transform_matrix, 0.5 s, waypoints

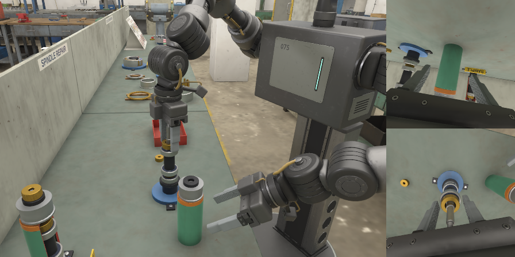R 592 -13 988, 0 0 -100, 5 100 0, 50. L 590 194 909, 58 -58 -57, 71 71 0, 84. Base. Camera 909 569 1353, -50 -75 -44, -84 55 2
right matrix: -0.999 0.052 0.002 0.592 0.052 0.999 0.002 -0.013 -0.002 0.002 -1.000 0.988; gripper: 0.050
left matrix: -0.407 0.707 0.579 0.590 0.404 0.708 -0.580 0.194 -0.819 -0.002 -0.573 0.909; gripper: 0.084
base: 0.000 0.000 0.000

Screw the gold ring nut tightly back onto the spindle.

right matrix: -0.998 0.058 0.002 0.593 0.058 0.998 0.002 -0.013 -0.001 0.003 -1.000 0.988; gripper: 0.027
left matrix: -0.407 0.707 0.579 0.590 0.404 0.708 -0.579 0.194 -0.819 -0.002 -0.574 0.909
